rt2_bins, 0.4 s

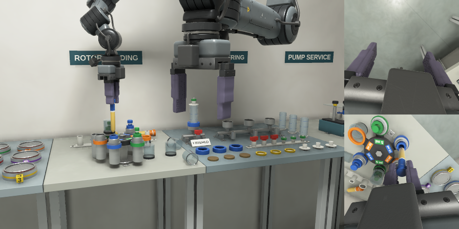R 308 -256 248, 0 0 -100, 93 36 0, 20. L 505 294 301, 0 0 -100, 0 -100 0, 94. Base. Camera 957 655 394, -71 -68 -18, -69 72 0

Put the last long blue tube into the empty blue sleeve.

0 128 129 106 125 129 128 215 128 128 128 128 128 128 0 128 128 128
